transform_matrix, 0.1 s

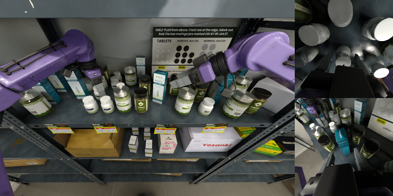R 473 -118 1359, 41 67 -61, 84 -54 -3, 63. L 537 244 1263, 1 0 -100, -71 -70 -1, 65. Base. Head 0 40. Camera 135 0 1552, 77 0 -64, 0 -100 0
right matrix: 0.349 0.841 0.414 0.473 0.503 -0.540 0.675 -0.118 0.791 -0.027 -0.611 1.359; gripper: 0.063
left matrix: 0.704 -0.710 0.012 0.537 -0.710 -0.704 -0.001 0.244 0.009 -0.008 -1.000 1.263; gripper: 0.065
base: 0.000 0.000 0.000
head: 0.000 0.698

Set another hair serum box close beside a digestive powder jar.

right matrix: 0.317 0.860 0.400 0.487 0.501 -0.510 0.699 -0.094 0.805 -0.022 -0.592 1.360
left matrix: 0.709 -0.692 0.133 0.539 -0.697 -0.717 -0.008 0.243 0.101 -0.087 -0.991 1.279
